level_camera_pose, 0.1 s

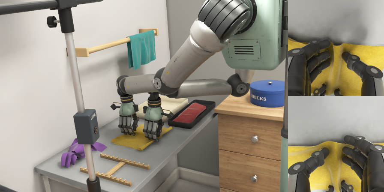R -6 615 1312, -5 100 2, -56 -2 -83, 23, tips 0 -21 145, 23 23 146, 0 20 146, -23 18 147. L -117 614 1392, 4 100 -3, 54 0 84, 21, tips 0 20 145, 23 -19 146, 0 -18 146, -23 -17 147. Base. Camera 1393, -3 31 95, 100 9 0
R499654578495600502444498417023t500500500i500500500m500500500r500500500 L471654598504600497554500584021t500500500i500500500m500500500r500500500 B500500500

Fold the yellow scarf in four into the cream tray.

R499655578495600502444499417016t500504500i500496500m500496500r500495500 L471654598504600497554500584013t500495500i500504500m500504500r500505500
